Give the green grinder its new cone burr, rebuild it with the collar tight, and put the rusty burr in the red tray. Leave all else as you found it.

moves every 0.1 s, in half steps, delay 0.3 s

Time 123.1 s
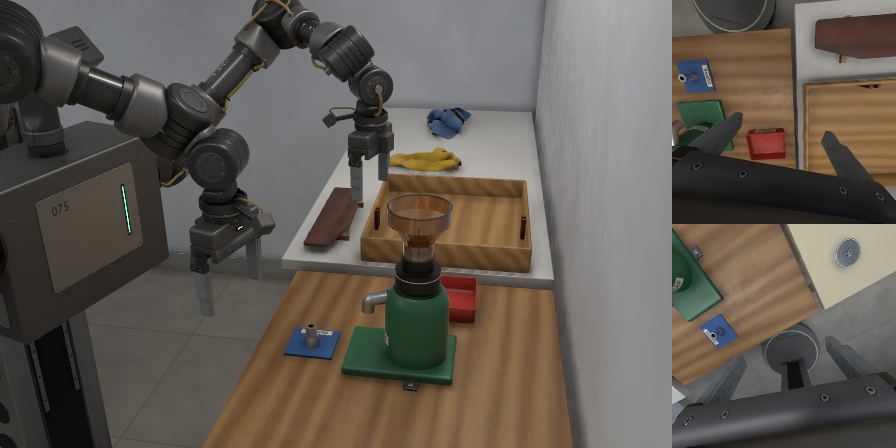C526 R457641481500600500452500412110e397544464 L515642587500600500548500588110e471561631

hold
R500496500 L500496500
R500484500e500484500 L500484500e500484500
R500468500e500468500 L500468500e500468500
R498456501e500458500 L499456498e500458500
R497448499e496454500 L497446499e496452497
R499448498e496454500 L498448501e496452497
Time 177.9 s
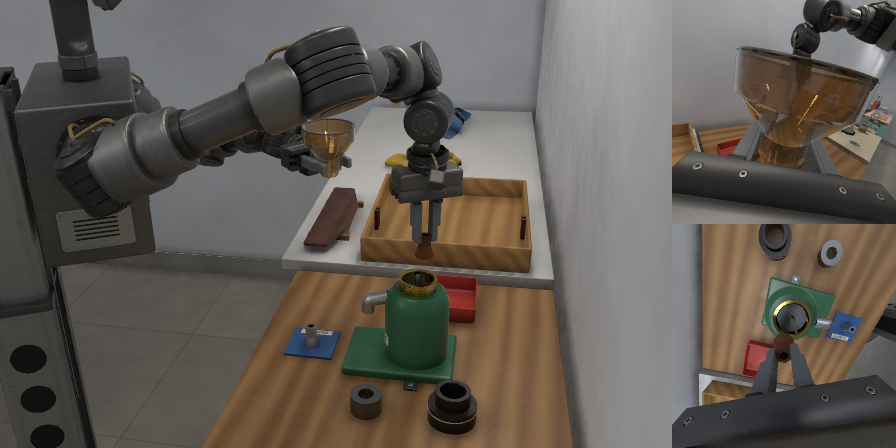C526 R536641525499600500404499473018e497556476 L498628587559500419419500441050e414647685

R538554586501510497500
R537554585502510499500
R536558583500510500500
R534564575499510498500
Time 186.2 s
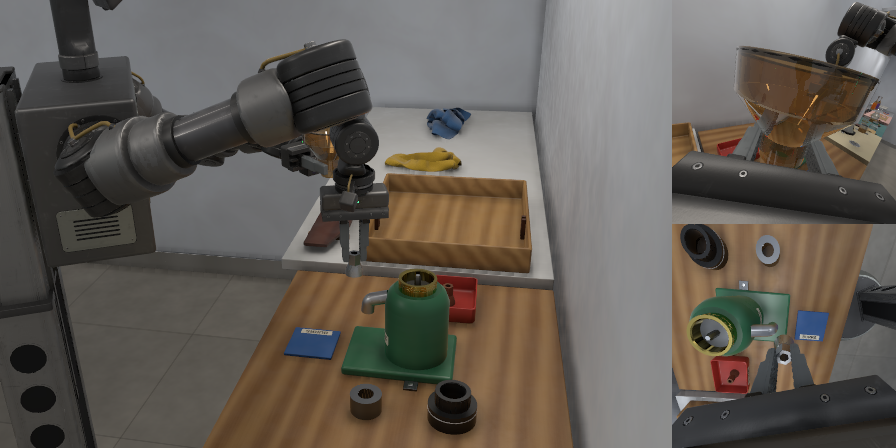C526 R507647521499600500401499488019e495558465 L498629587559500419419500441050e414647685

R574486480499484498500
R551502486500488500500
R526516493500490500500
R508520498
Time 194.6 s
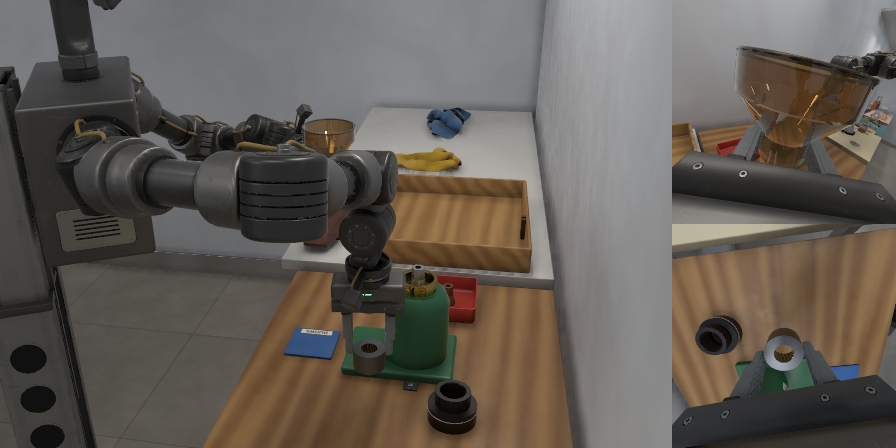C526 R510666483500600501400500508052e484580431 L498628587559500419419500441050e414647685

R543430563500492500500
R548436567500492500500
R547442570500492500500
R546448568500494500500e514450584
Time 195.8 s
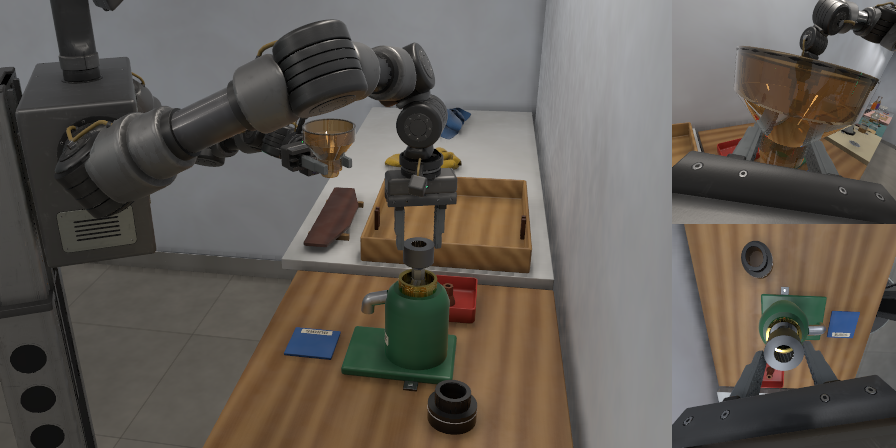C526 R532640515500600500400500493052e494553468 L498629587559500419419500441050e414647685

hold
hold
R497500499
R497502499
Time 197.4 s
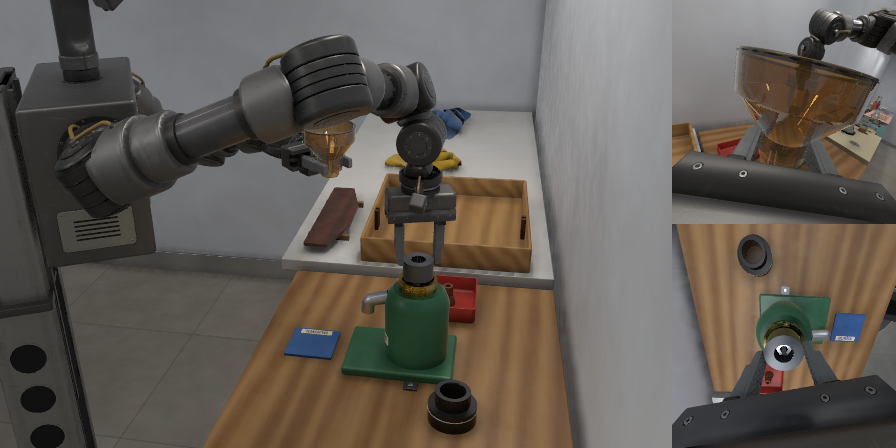C526 R532647515500600500400500493052e496557468 L498629587559500419419500441050e414647685

R500510500
R500508500
R500508500
R497508499
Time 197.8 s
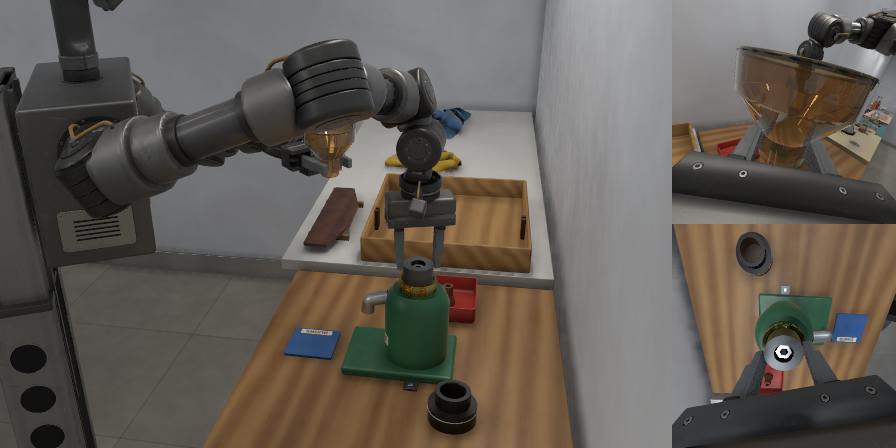C526 R532649515500600500400500493052e496558468 L498629587559500419419500441050e414647685

R497508499
R500508500
R500506500
hold
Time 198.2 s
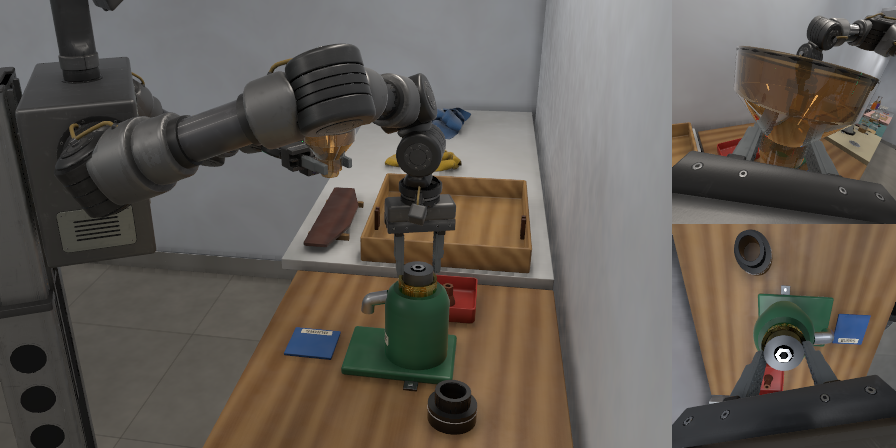C526 R532651515500600500400500493052e497560468 L498629587559500419419500441050e414647685

hold
R500498500
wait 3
R500500500500500500514
hold
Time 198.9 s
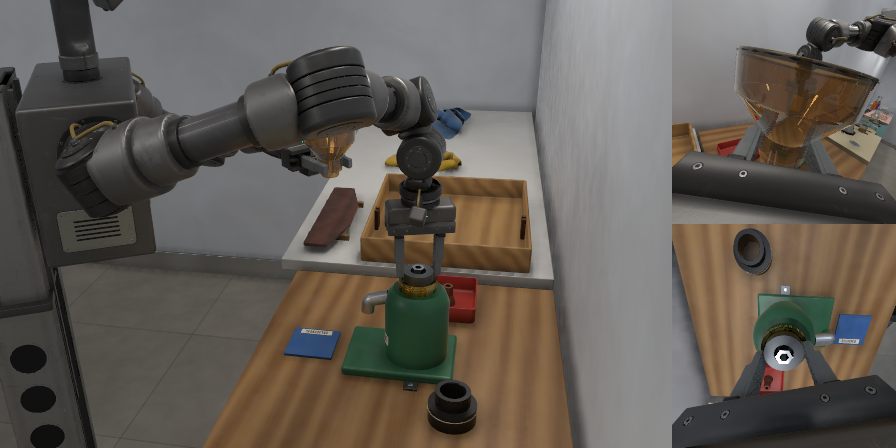C526 R532652515500600500400500493052e497560468 L498629587559500419419500441050e414647685

hold
hold
R500492500
R497470499
R498456496500502500533
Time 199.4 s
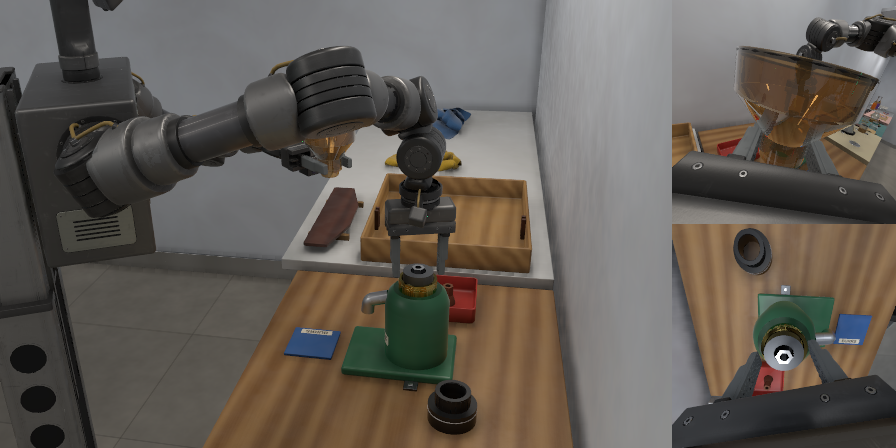C526 R532652515500600500400500493066e497560468 L498628587559500419419500441050e414647685

R502460487
R505482472500504500500
R513514452500506500500
R519542435500510500500
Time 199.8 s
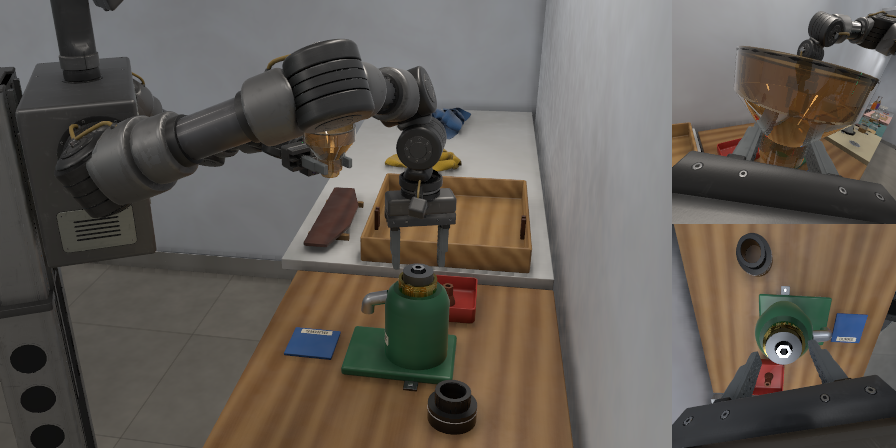C526 R532647514500600500400500493066e496558468 L498629587559500419419500441050e414647685

R520556423500512500500
R521558421500512500500
R520560419500512500500e498548454
R521560421499510498500e496550455
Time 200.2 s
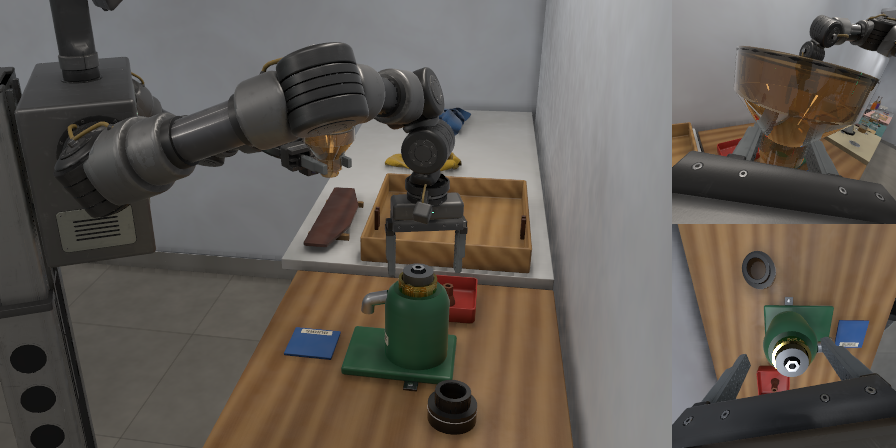C526 R534648505500600500400500498099e495559462 L498629587559500419419500441050e414647685

R521560421499510498500e494546460
R521560425500512500500e497556465
R516562437500512500500e498556471
R510556456499508498500
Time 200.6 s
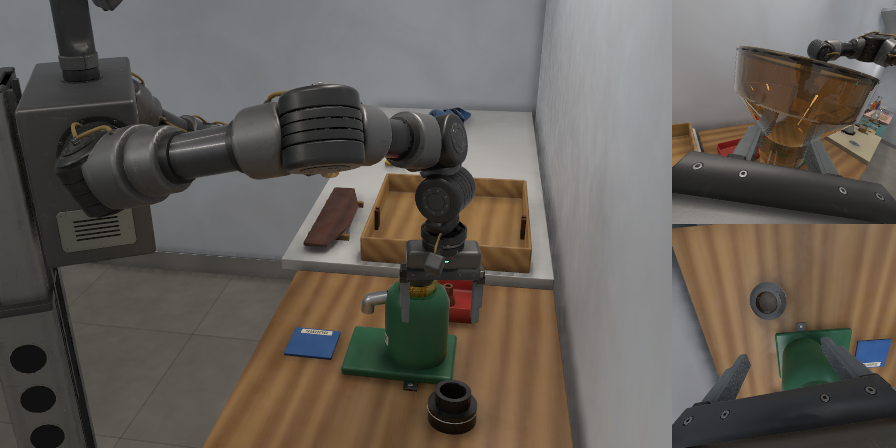C526 R539661488500600500400500506099e494569452 L498628587559500419419500441050e414647685

R506540481499506498500
R503522496
R499508503
hold
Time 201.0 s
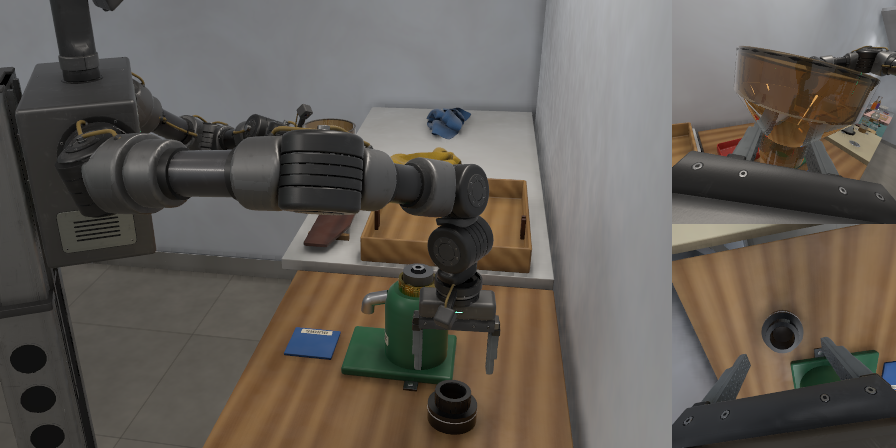C526 R542674474500600500401500514099e494580446 L498629587559500419419500441050e414647685

hold
hold
R498522501e501520497
R496548502e505540502
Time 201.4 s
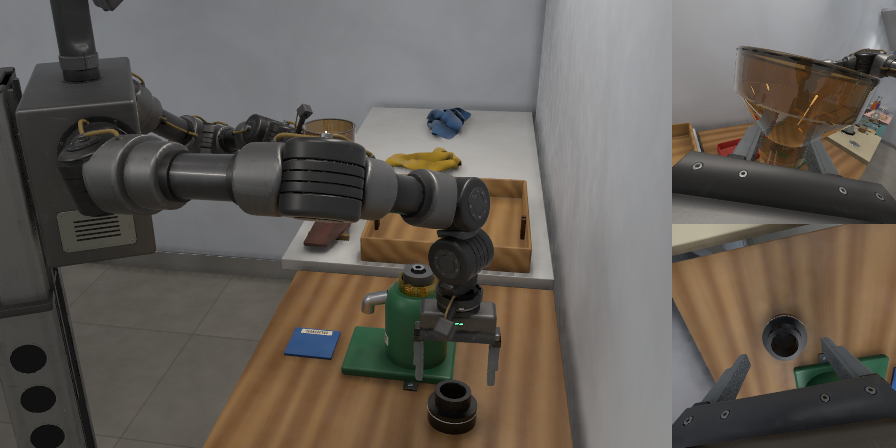C526 R542677474500600500401500516099e494582446 L498628587559500419419500441050e414647685

R498566501e507548501
R501568502
R500552500
R499530498
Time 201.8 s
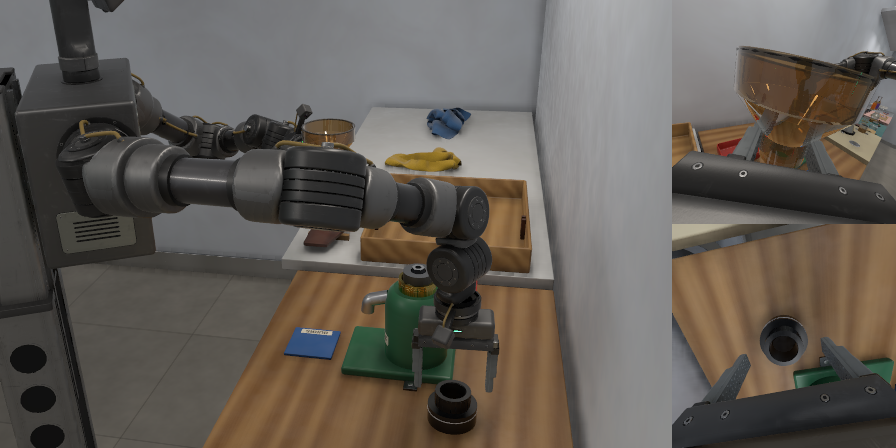C526 R542682474500600500401500515099e495586446 L498629587559500419419500441050e414648685

R500510500
hold
hold
R500500500500500500468
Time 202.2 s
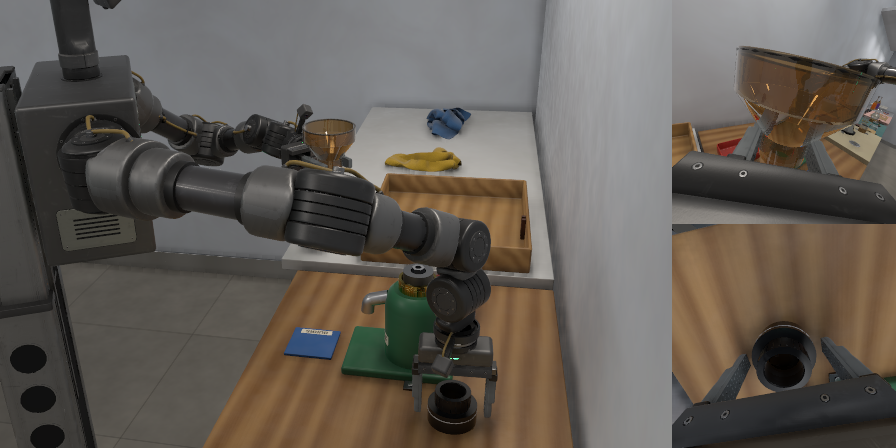C526 R542693474500600500401500515099e496593448 L498629587559500419419500441050e414647685

hold
R498502501
hold
hold
hold
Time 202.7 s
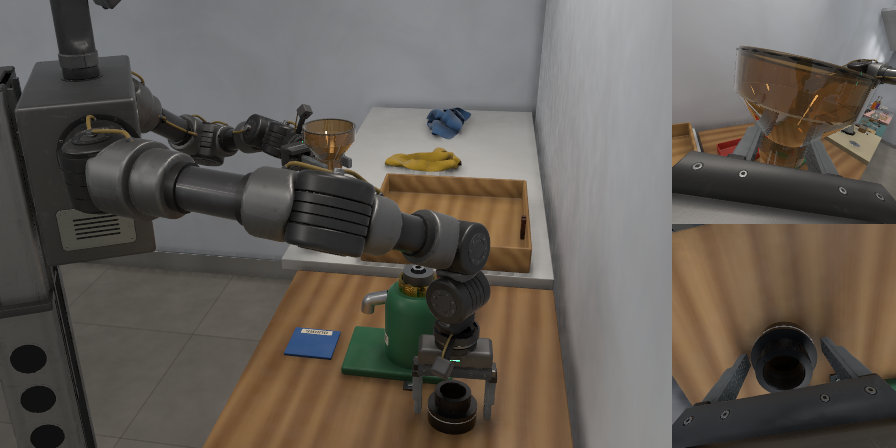C526 R542694474500600500401500515091e496593448 L498629587559500419419500441050e414647685

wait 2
R500474500500490500500
R500448500500480500500
R499420498500472500500
R497406499500466500500
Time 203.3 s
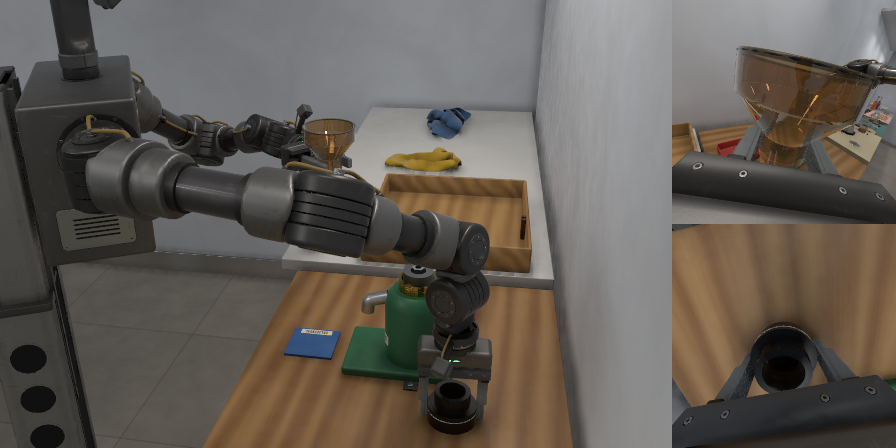C526 R542694474500600500401500515076e496593448 L498628587559500419419500441050e414647685

R499400503501462502500
R498402505501460502500
R498408513500460500500
R494416522500462500500e492446511
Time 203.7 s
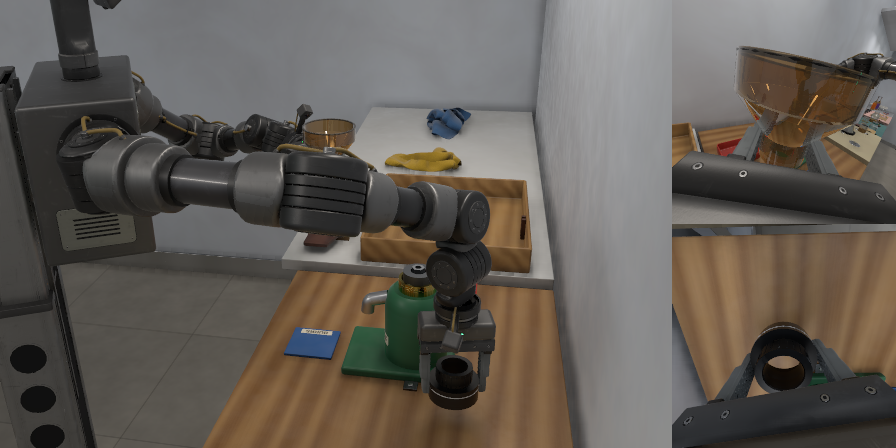C526 R542679474501600500400501496076e494584445 L498628587559500419419500441050e414647685

R490426533498462501500e494448519
R489436542498462501500e499458523
R487446555500462500500e503458530
R483456561500462500500e501452536
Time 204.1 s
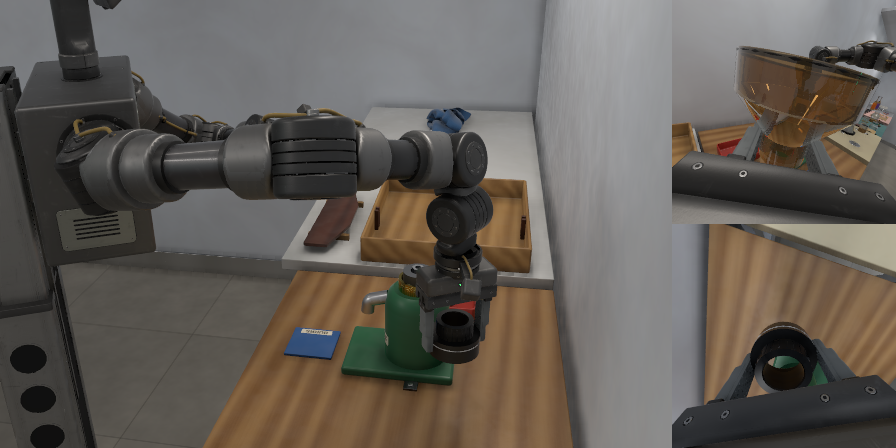C526 R541660477500600501405501467076e492572445 L498629587559500419419500441050e414647685

R481466570500462500500e502454542
R479470579500462500500
R478474585500462500500
R479476587501462502500
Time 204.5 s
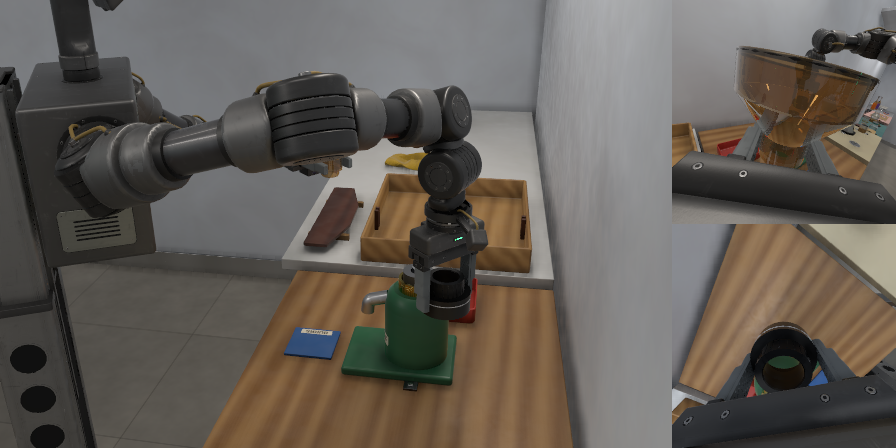C526 R539648488500600500419500442076e492562451 L498628587559500419419500441050e414647685

R480482577501466502500
R483492564500468500500
R487520539502474499500
R495544516502480499500
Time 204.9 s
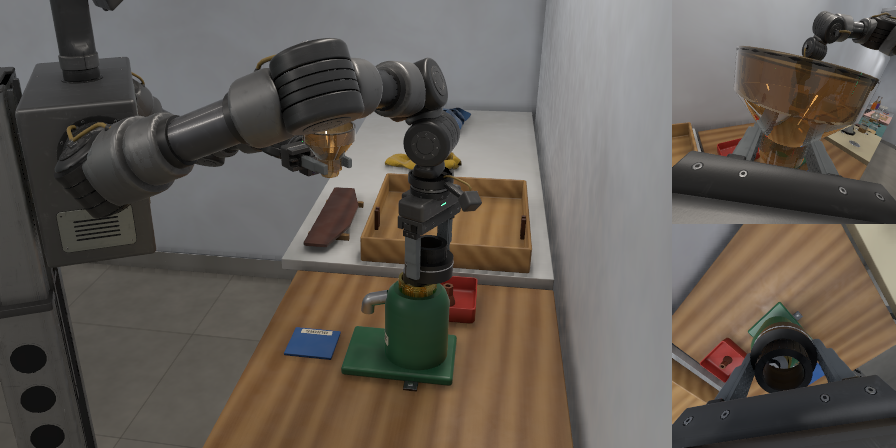C526 R534642505500600500438500421076e493556462 L498629587559500419419500441050e414647685

R501546502500488500500
R501534497
R500516500
hold
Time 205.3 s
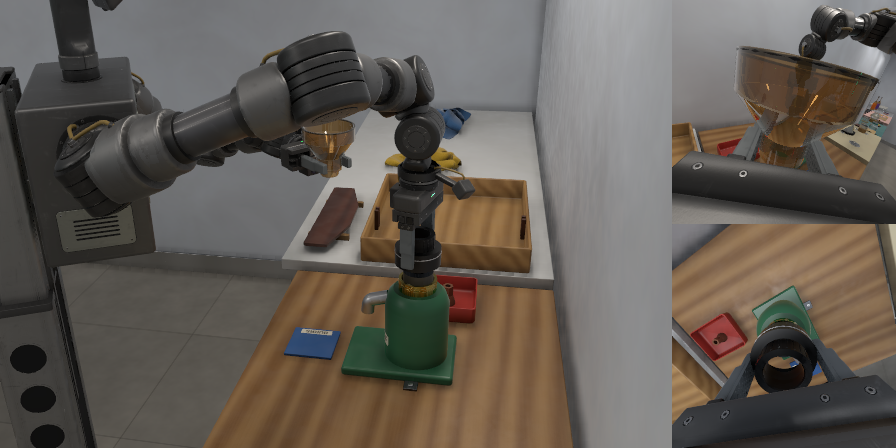C526 R531645515500600500455500411076e496557467 L498628587559500419419500441050e414647685

R498498501
hold
hold
R500502500
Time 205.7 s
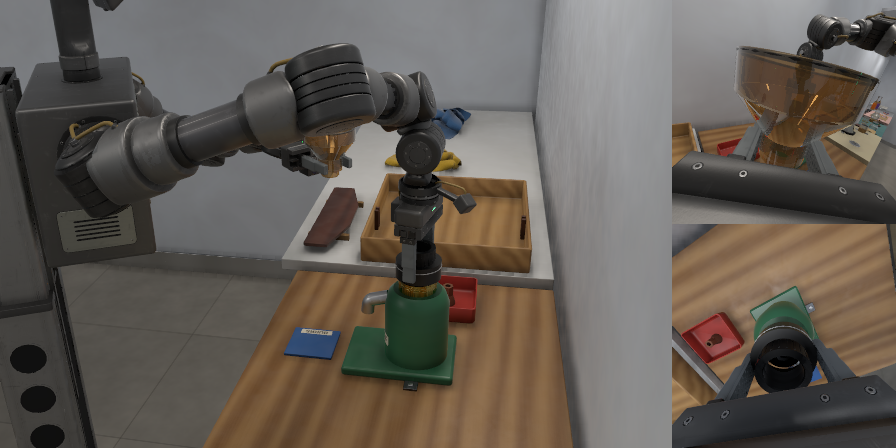C526 R532650515500600500457500410076e497560468 L498628587559500419419500441050e414647685

R500504500
R500506500501500502500
R500508500
R499510498
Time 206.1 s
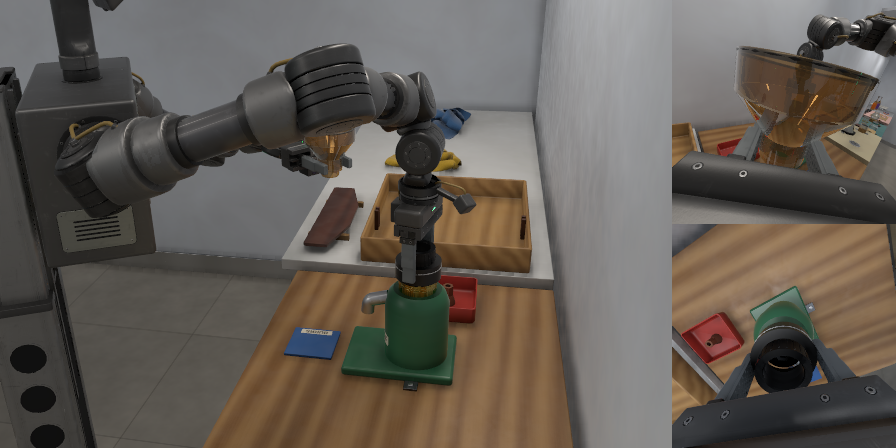C526 R532650515500600500457500410076e497560468 L498629587559500419419500441050e414647685

R499508498
hold
hold
hold
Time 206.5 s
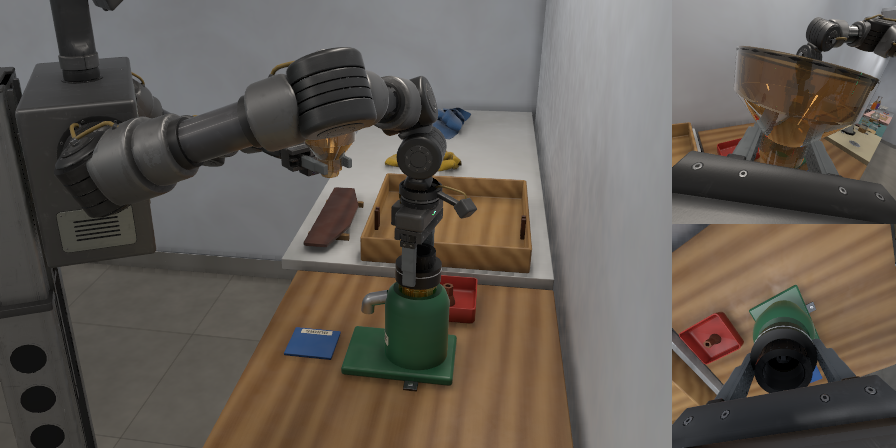C526 R532652515499600500457500410076e497561468 L498629587559500419419500441050e414647685

R500504500500550500500
R500504500500600500500
R500504500500620500500
R499504498500620500500e503516494
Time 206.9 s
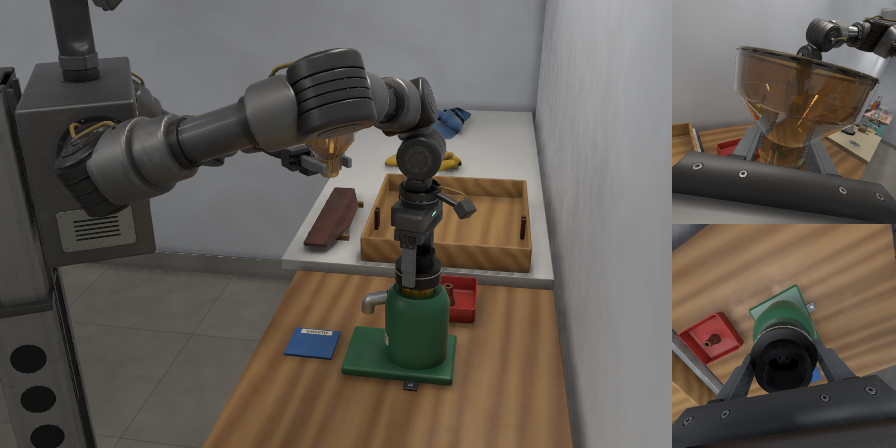C526 R532652515499600500454500411076e497561468 L498628587559500419419500441050e414647685

R499504498498620501500
R499504498498622501500e501500502
R499504498499622503500
R499504498499622503500e501500502
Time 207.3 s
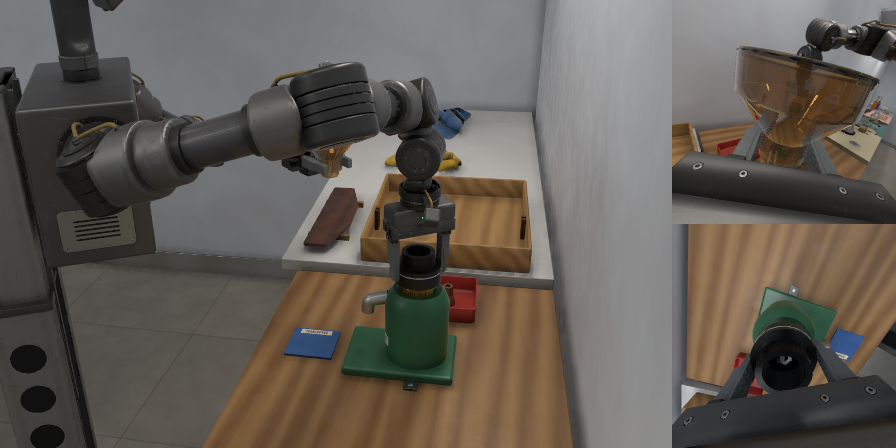C526 R532652515500600501403500477076e498564466 L498629587559500419419500441050e414647685

R499504498499622503500e499498503
R499504498501622502500
R499504498501620502500e500500500
R499504498502620504500
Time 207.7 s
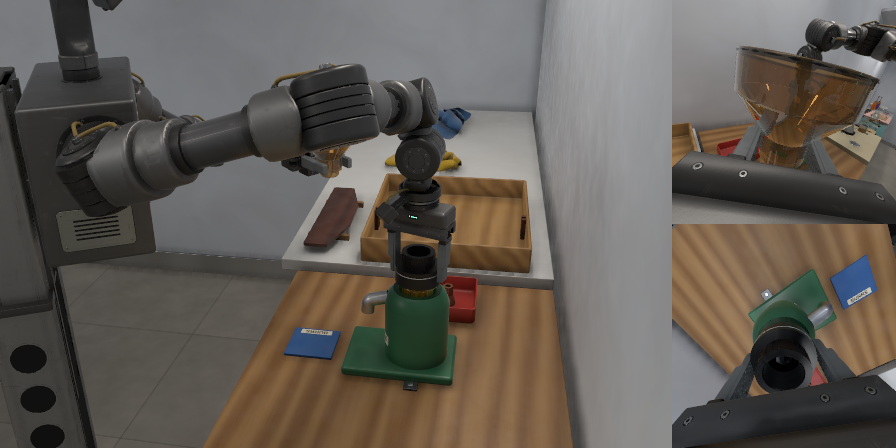C526 R532652515501600500421500562076e498565466 L498628587559500419419500441050e414647685

R499504498502620504500e501504497
R497504499502622504500e499500498
R497504499501622502500
R497504499503620501500e500502496
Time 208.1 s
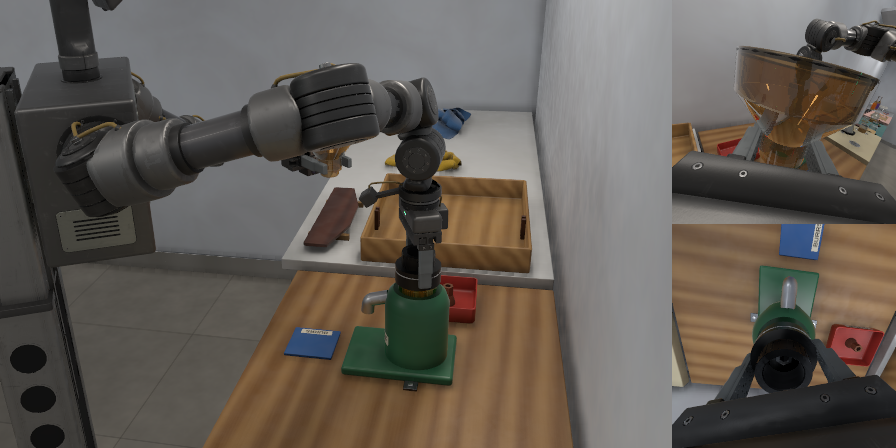C526 R532652515501600500498500600076e498565466 L498628587559500419419500441050e414647685

R497504499503620501500e498498496
R497504499503622501500
R498504501503622501500e500502496
R498504501503620501500
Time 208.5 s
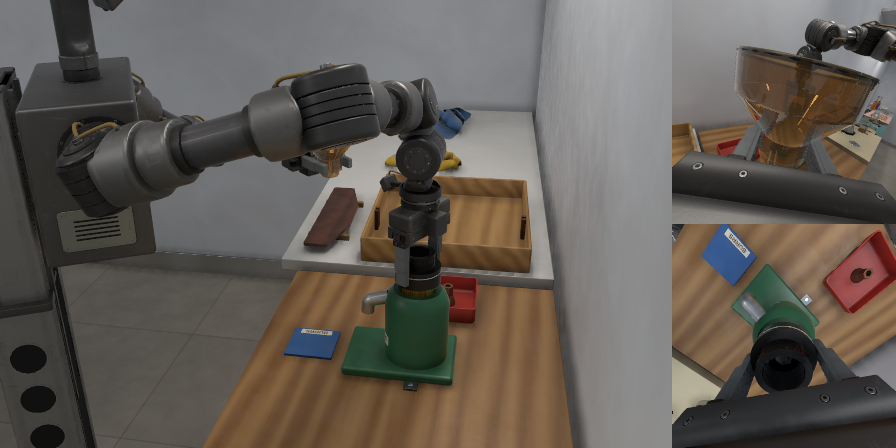C526 R532653514500600500576500565076e498565467 L498628587559500419419500441050e414647685

R498504501501620502500e501504497
R500504500501620502500e499500498
R500504500501620502500
R500504500501622502500e500504496
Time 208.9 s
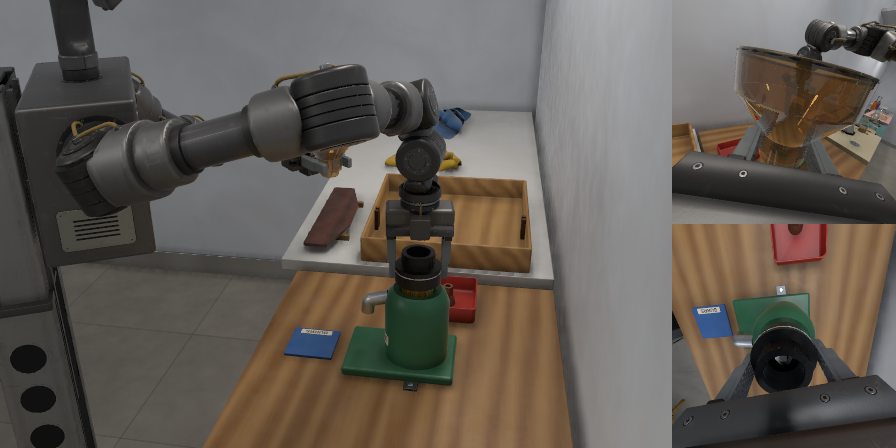C526 R532653514500600500598500482076e498565466 L498628587559500419419500441050e414647685

R500504500501622502500e500500500
R500504500501612502500
R500504500501572502500
hold
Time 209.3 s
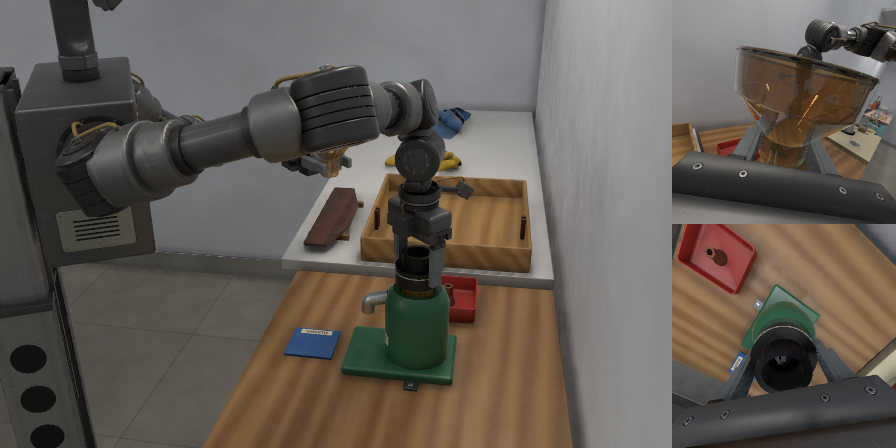C526 R532653515500600500548500412076e498565466 L498628587559500419419500441050e414647685

hold
hold
R500500500500500500500
hold
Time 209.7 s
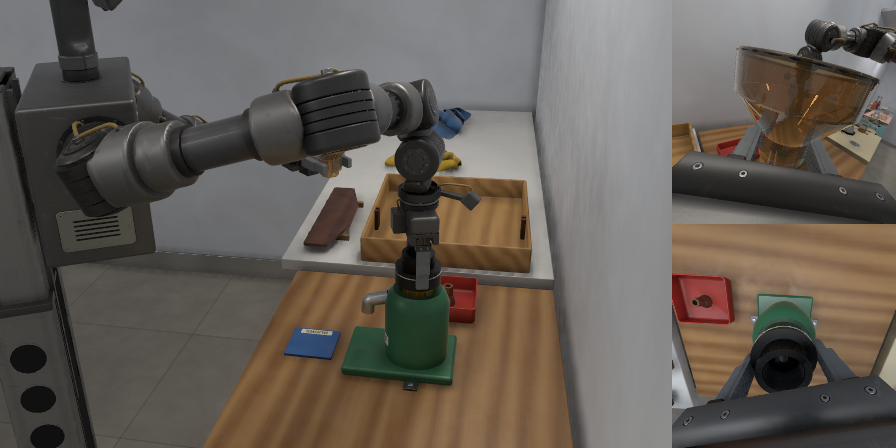C526 R532653515500600500508500400076e499567466 L498628587559500419419500441050e414647685

hold
hold
R500500500500500500512
hold
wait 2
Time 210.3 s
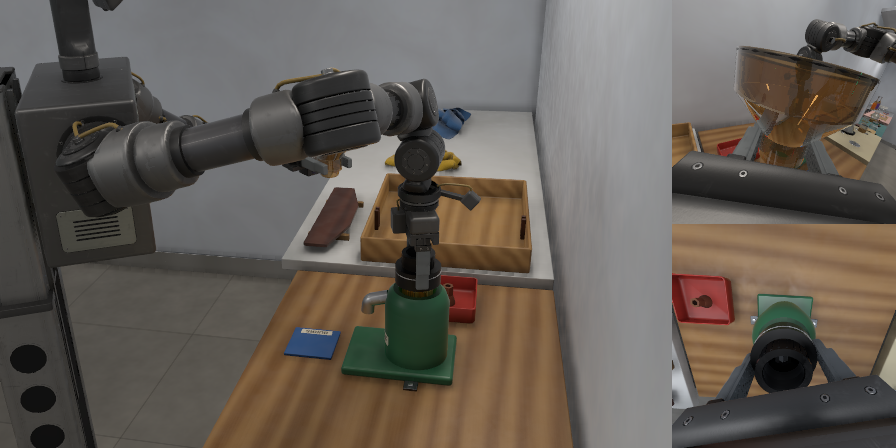C526 R532653515500600500508500400076e499567466 L498628587559500419419500441050e414647685

R500500500501482502514
R500502500501436502500
R500502500502396499500
R500502500502380499500e495482503
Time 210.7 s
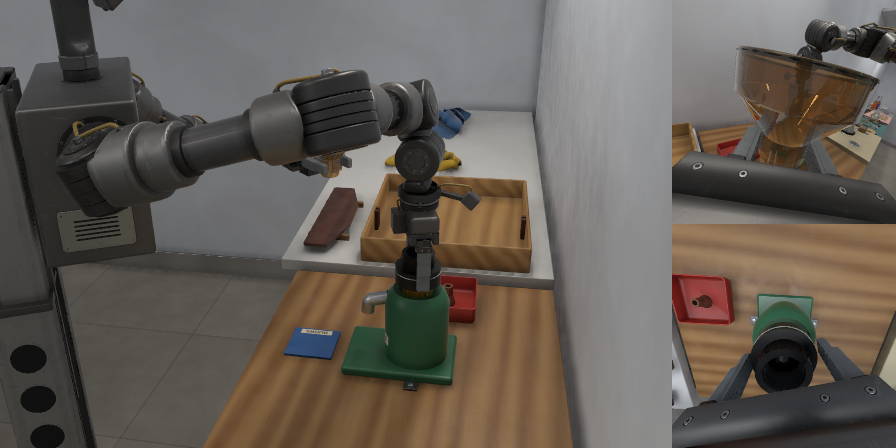C526 R532653515500600500509500400095e499567466 L498628587559500419419500441050e414647685

R499500498500378500500
R500498500499378498500
R501498502501380497500e494478510
R500500500500378500500e497490504
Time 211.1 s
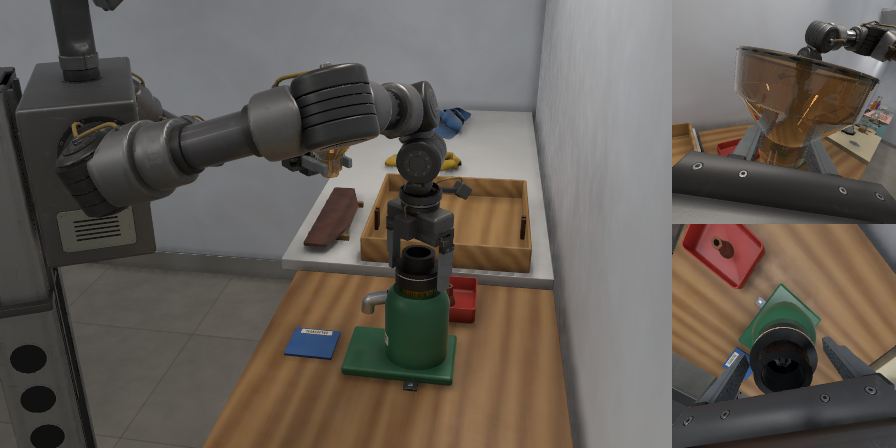C526 R532654514499600501574501433102e498565466 L498628587559500419419500441050e414647685

R497500499500378500500
R499502498502378499500
R500500500501380497500e499500498
R500498500499380498500
